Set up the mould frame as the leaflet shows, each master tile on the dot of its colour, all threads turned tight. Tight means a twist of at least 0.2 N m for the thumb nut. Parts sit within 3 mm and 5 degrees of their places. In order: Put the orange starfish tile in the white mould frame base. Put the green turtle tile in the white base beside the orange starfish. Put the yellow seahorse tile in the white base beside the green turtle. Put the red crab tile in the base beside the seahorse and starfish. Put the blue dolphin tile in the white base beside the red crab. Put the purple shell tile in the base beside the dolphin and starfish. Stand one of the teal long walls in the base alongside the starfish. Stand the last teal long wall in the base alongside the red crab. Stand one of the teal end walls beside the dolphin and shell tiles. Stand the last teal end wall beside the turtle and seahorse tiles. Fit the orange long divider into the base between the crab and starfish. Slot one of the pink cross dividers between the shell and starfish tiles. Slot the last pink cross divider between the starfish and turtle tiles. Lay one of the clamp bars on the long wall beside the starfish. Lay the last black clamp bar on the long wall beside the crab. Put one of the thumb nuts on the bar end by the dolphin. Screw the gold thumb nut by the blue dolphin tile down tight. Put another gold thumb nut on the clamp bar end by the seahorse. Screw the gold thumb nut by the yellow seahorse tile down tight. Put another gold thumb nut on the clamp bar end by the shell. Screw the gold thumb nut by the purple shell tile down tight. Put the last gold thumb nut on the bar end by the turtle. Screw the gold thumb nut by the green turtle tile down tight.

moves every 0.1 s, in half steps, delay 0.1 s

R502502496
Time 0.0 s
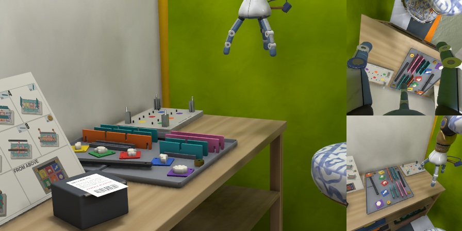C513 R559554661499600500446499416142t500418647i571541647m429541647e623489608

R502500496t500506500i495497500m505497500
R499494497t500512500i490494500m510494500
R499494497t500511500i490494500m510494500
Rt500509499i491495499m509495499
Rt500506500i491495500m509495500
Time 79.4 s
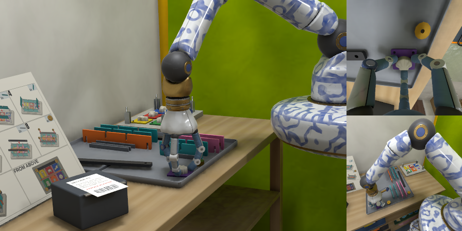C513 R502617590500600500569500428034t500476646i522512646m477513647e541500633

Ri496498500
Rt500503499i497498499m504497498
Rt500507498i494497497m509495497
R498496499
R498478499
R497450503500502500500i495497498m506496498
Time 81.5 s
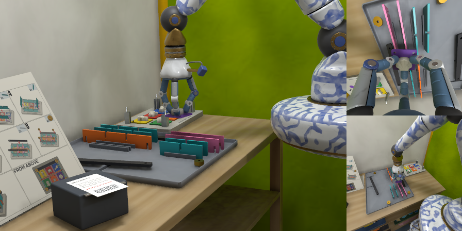C513 R502593649500600499404500473029t500478646i519511646m479512646e562479649

R497504598503610499500
R495504597503610499500
R497504598501610498500
R498504596501608498500
R498504596503610499500e485514513
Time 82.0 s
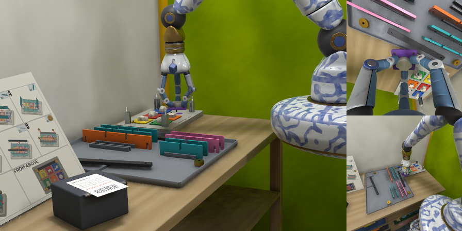C513 R502593674500600499424501565029t500478646i519511646m479512646e560481653

R495504597503610499500e483518514
R495504597503610499500
R497506598503608499500
R498506600503608499500
R497504607500608500500
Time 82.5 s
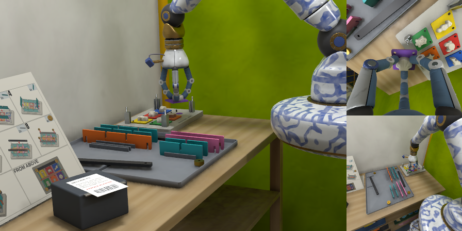C513 R502593700501600499513500599029t500478646i519511646m479512646e554488657

R497506617500600500500
R496508624503580499500m506497497
R496516613503554499500
R498528590502530501500
R498546556
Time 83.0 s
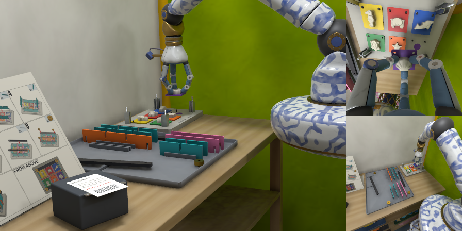C513 R501594730501600499579500561029t500478646i519511646m479512646e547501671

R498562523502502501500
R496566505
R496554498
R496536498
R497522497
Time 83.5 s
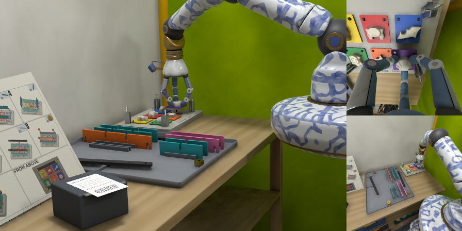C513 R501608737500600500582500557029t500478646i519511646m479513646e544511677

R496512498
R498506499
hold
hold
hold
hold
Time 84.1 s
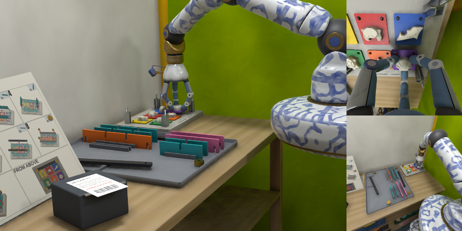C513 R501610737500600500582500557029t500478646i519511646m479513646e544512678

R507504503
R515506507502500501500
R511512505
R504516502
R498518499
R497514501
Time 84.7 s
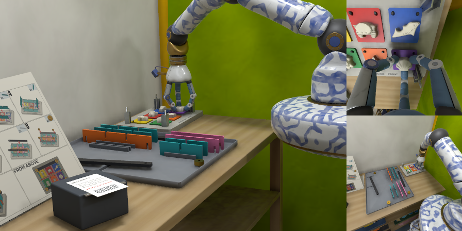C513 R504612738499600501582500557029t500478646i519511646m479513646e544512678

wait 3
R496506498
hold
hold
Rt500502499i497499499m503498499
Rt500499500i500499500m500499500
Ri501500500m499500500
Rt500498500i502501500m498501500
Rt500498500i502502500
Rt500497500i503502500m497502500
Rt500496500i504502500m496502500
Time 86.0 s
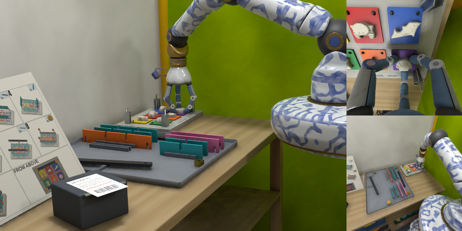C513 R504613738499600501582500557033t500476646i520512645m478513645e544512678

Rt500495500m496502500
Rt500496501i504502501m496502501
hold
R498496499t500498501m501500500
R498480499m503499500
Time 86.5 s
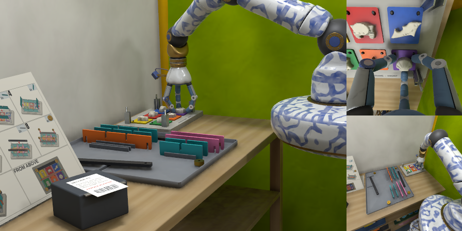C513 R504613738499600501582500557041t500472646i524513646m473516646e544512678

R498458499
R496436498m501499500
R489434486500492500500m499500500
R476446467500478500500
R466462449501456498500
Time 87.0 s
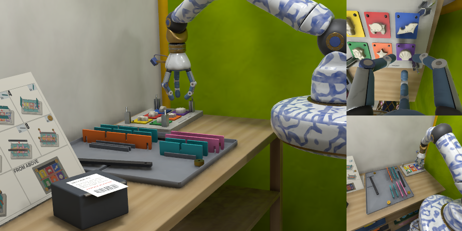C513 R503600736499600501580500560042t500471646i525514646m475515646e546506676

R461480442502430496500
R461492440503410497500
R462500443505400498500
R464502444504396500500
R463502446504396500500
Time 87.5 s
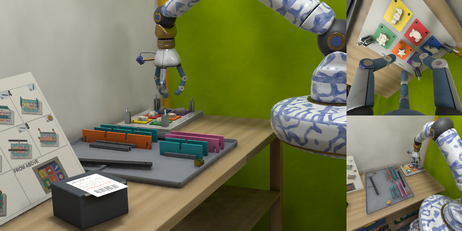C513 R494595722500600504521496598042t500471646i525514646m475515646e547500669

R465502447504394500500
R465502447504394502500
R466502445503394503500
R465502447503396503500
R465502447503396503500
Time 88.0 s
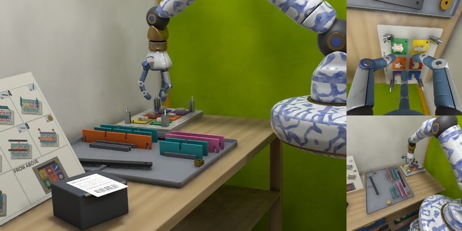C513 R485595708494600505433492574042t500471646i525514646m475515646e549496667

R465504447502396505500
R464502448501396507500
R464502448499396506500
R464502448499396506500
R464504448497396505500
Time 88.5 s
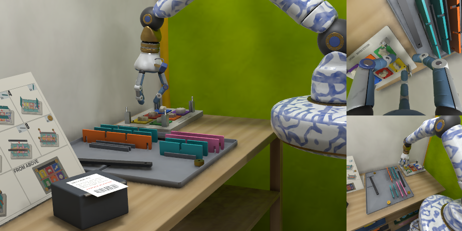C513 R477595694488599498401488489042t500471646i525514646m475515646e551496669

R463504448497398505500
R462506445496400505500
R459512441496412505500
R459522441497434503500
R464532448499458502500
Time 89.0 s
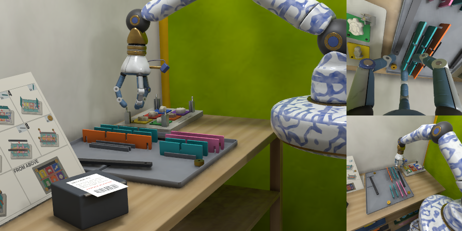C513 R467596679491599486444483419042t500471646i525514646m475515646e547504674

R477534469
R491528487499496502500
R495520497
R496512498
hold
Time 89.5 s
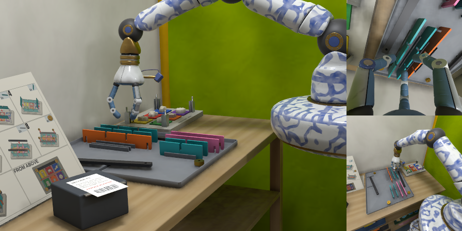C513 R464602673492598484455482412042t500471646i525514646m475515646e542511673

hold
R497504501
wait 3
R496516498t500503500i497499500m503498500
R495530497t500504499i495497499m504497499
R493542497t500502500i499500500m500499500
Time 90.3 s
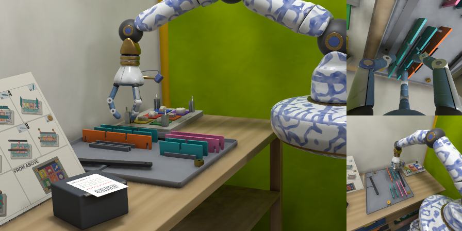C513 R464603673492598484455482412041t500471646i525514646m475515646e542511673

R492544498t500502500i498499500m501499500
R496538500t500507498i491495497m509495497
R497528501t500501500i499499500m501500500
R497518501t500498501i502501501m499501501
R497512501
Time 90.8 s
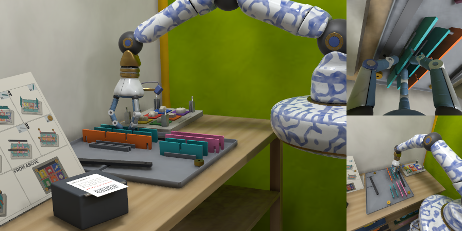C513 R463612673492598484455482412027t500478645i518510645m481511644e540516673

hold
R497504501
hold
hold
Rt500506501i495497500m505497500
Rt500509499
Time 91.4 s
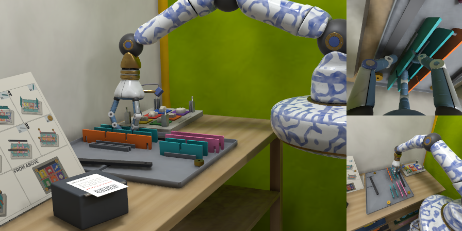C513 R464613673492598484455482412035t500474647i522513646m478513646e540517673

Rt500510498m505497500
Rt500512497
Rt500511497i499499500
Rt500511497
Rt500511496
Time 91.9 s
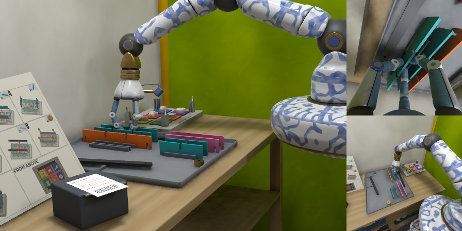C513 R464613673492598484455482412016t500491644i517510646m483510646e540516673

Rt500510496i499499500
Rt500510496i499498500m500497500
Rt500510496i498495499m500495500
Rt500511495i498492499m501492500
Ri498490498m501490499
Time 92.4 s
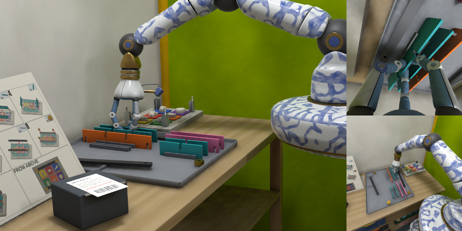C513 R464613673492598484455482412014t500496644i517512647m483512647e540517673

R496502498i497489497m503489498
R496486498
R497464501
R499434502
R504414506500506500500
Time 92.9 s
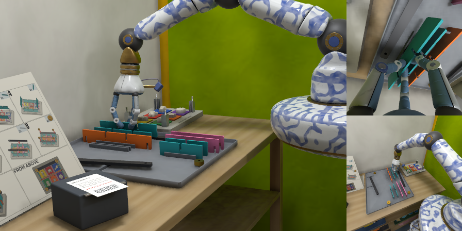C513 R464608673492598484455482412014t500495645i517511648m483511648e540514673

R519412522501526498500
R539426544499550497500
R559452569499576497500
R574478583501594498500
R583496589501604498500
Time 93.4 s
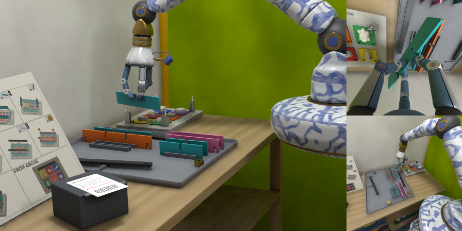C513 R473589684486598489423482438014t500495645i517511648m483511648e551498673

R586502595501610498500
R585504597499610497500
R583506593499604497500
R574512583501582498500
R562520570501554498500
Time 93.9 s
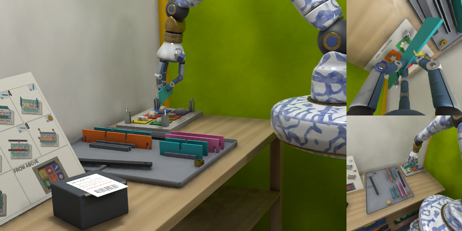C513 R496589709483598504405482526014t500495645i517511648m483511648e564485671

R539526549501528498500
R519528526
R506524507
R500518500
hold
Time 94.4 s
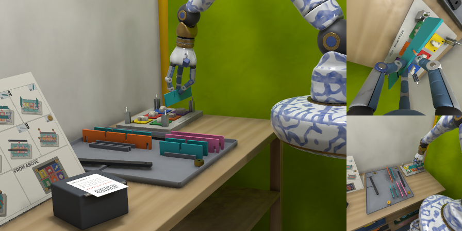C513 R504594719484599507411483543014t500495645i517511648m483511648e565485674

hold
hold
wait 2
R500506496507500508500
R503508493516502514500
R503508493515502511500
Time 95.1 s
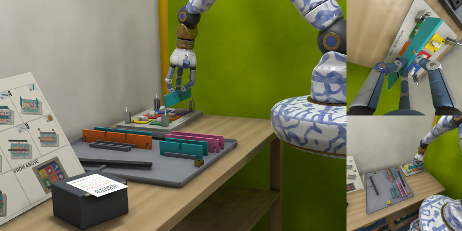C513 R504595718482598509412480542014t500495645i517511648m483511648e565484673

R500510496509500504500
R497516497
R496520498503500497500
R498522499
R496522498
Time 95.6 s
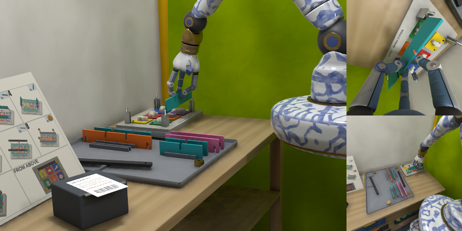C513 R505597718478596517413473541014t500495645i517511648m483511648e565483670

R496518498
R497514497
hold
R498506499
hold
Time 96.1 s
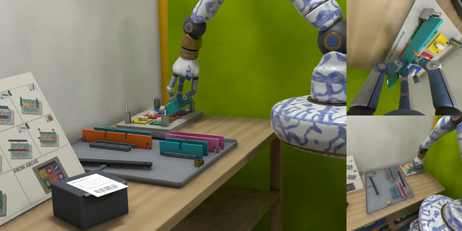C513 R505601718479596517413473541014t500495645i517511648m483511648e563485671

hold
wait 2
R497504501497500501500
R499508502495500502500
R499510502494500504500
R499512502495500502500
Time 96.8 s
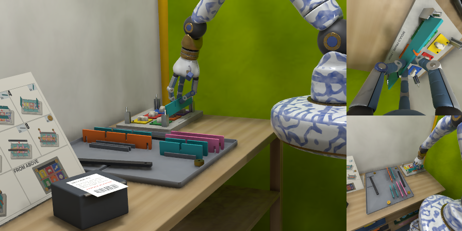C513 R505602718478596516413473541014t500495645i517511648m483511648e564485672

R497514501
R497520501
R498526499
R498528499
R499526502
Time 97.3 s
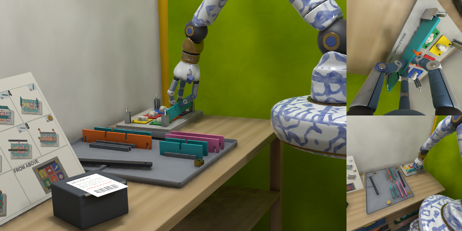C513 R505605718477596513413473542013t500496645i517511648m484511648e563487675

R499524502i499497498m498498499
R497524503i499496498m496497499
R497522503t500506497
Rt500504498
Rt500505498i499495498m497496499
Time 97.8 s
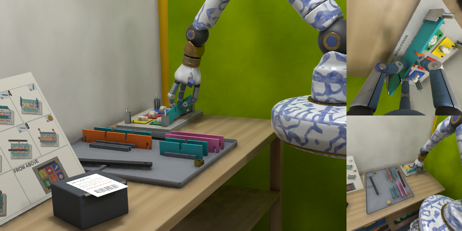C513 R506607718477596514413473542014t500500642i517514647m483514647e563488676

hold
hold
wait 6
R494498504
R494482504
R495468502
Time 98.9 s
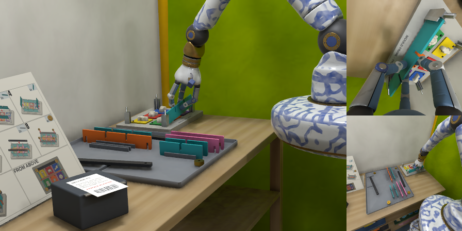C513 R506607718477596513413473542016t500499643i517515646m481515647e563488676

R495460502
R496462500m499497499
R496468500i499496498
R496476498
R498488499
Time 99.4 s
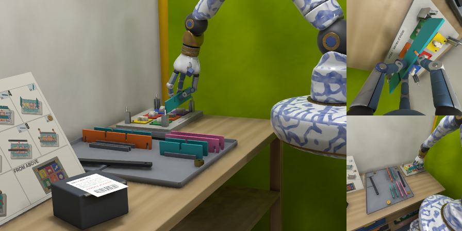C513 R505598718477596513413473542017t500498644i517514646m479515647e567484673

Rm499497498
hold
R496502498
hold
hold
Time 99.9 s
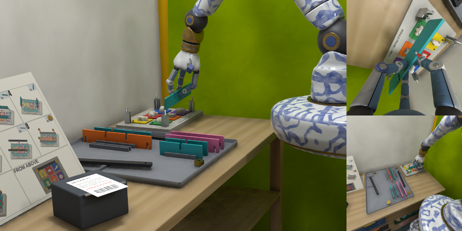C513 R505596718477596513413473542017t500498643i517515645m479515645e567483673

hold
R498504499489498491500
R500506500479498484500
R500510500484500486500
R498512499
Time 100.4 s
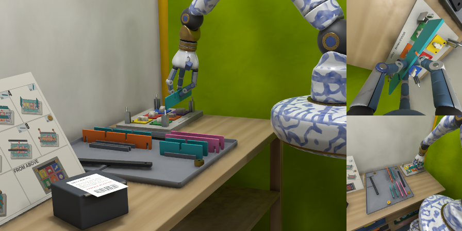C513 R506597718484599504411483543017t500498643i517515645m479515645e566485675

R497514497501500498500
R496518498503500499500
R496522498
R497522497503500499500
R498518499
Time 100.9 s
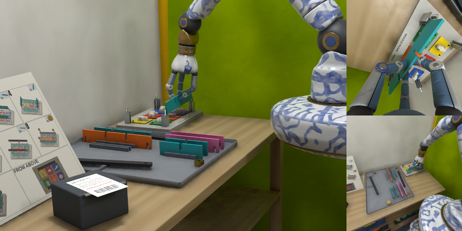C513 R505600718485599505411484543017t500498643i517515645m479515645e564487676

R498514499
R498510499
hold
hold
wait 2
R496504498496500498500
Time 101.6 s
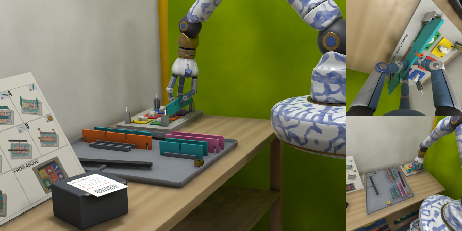C513 R506603718485599506411484543017t500498643i517515645m479515645e563488677

R496506498495500497500
R497510501494500499500
R497510503493500501500
R497512501495500502500
R499516502
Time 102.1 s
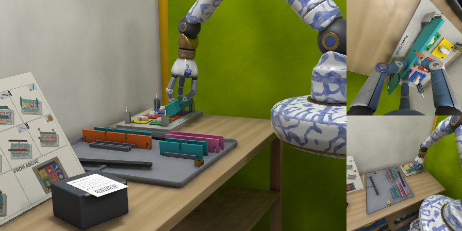C513 R505604718486599501411487544017t500498643i517515645m479515645e563490679

R498520499
R498524499
R498526499
R498524499
R497518501
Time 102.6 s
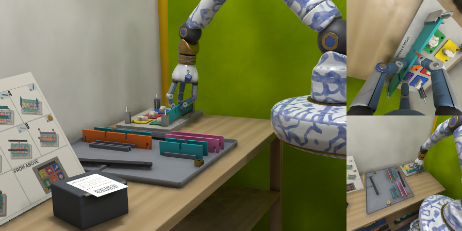C513 R506609718485599500411487544018t500499643i517515645m479515645e562492681

R496512500
R498508499
hold
hold
hold
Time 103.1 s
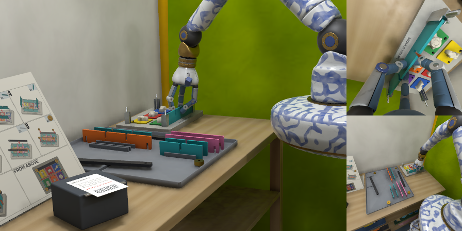C513 R506611718485599500411487544018t500499643i517515645m478515645e561493682

hold
R503504493500502500500
R511504485500504500500
R514502484
R513502486t500503498m500494499
Rm500494498
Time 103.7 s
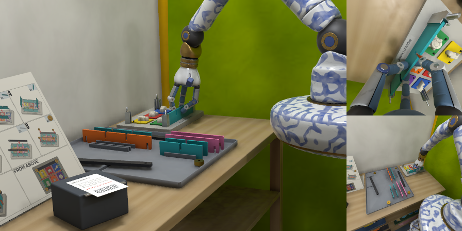C513 R507611717485599501412486545021t500502641i516519645m477519646e562492681

Rt500503499m499495498
Ri500493498
Rt500504498m499496499
Ri500494498
hold
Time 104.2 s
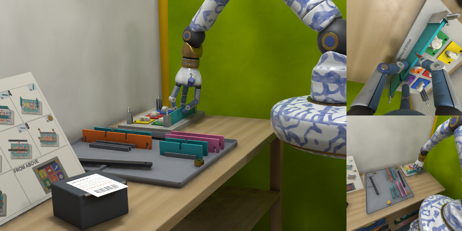C513 R508611716485599501412486545021t500502642i516518645m476519645e562491681

hold
R499502497
hold
hold
R506502492500502500500
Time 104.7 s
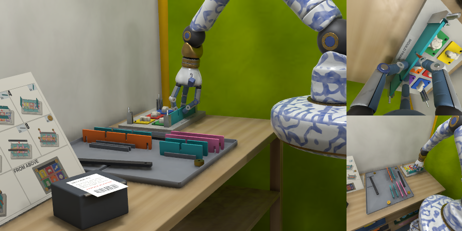C513 R508611716485599501412486545021t500502642i516518644m477519645e562491681

R512502484500504500500
R518502480500504500500
R522502477498504499500
R521502479498504499500t500504498i500493499m499495499
R518502480501504498500i500494499m498496499
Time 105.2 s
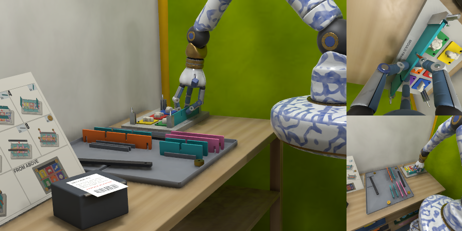C513 R512611712485599501414486548024t500503641i515520644m476521645e564489679

R515502483501504498500t500505497i500495498
R510502487t500504497m498496499
Ri500495499
hold
hold
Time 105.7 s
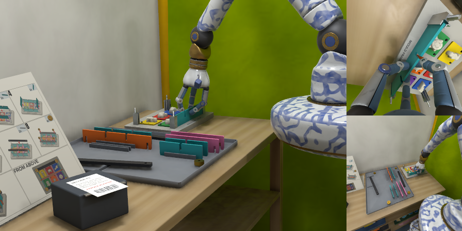C513 R514611710485599501415487550026t500504641i515521643m475522644e565487677

hold
hold
hold
hold
R495500502t500502499i500497500m499498500
R491502505t500501500i500499500m500499500
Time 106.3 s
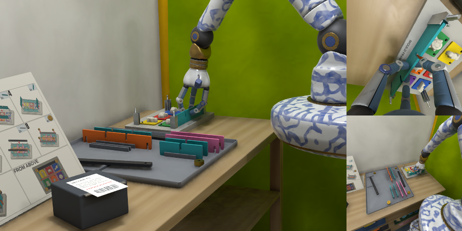C513 R515611710485599501415487550025t500504641i515521644m475521644e565487677

R488502508t500499500i501501500m499501500
R488502508t500499499i502501500m498501500
Rt500499498i503502500m497502500
Rt500499498i503502500m497502500
Rt500491502i507499502m495500502
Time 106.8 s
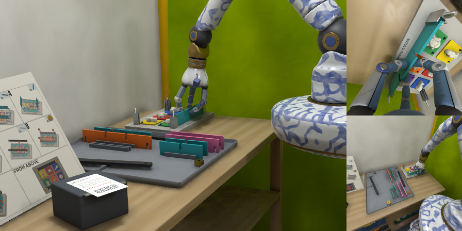C513 R513610711485599501415487550025t500500642i516521644m473522644e564488678

R496502500t500488503i505497502m496499502
R496486500i502496501m499498501
R496466498t500490502i501496501m500497501
R491446491500498500500t500490502i500495501m501497501
R478438481500490500500i500495501m501496501
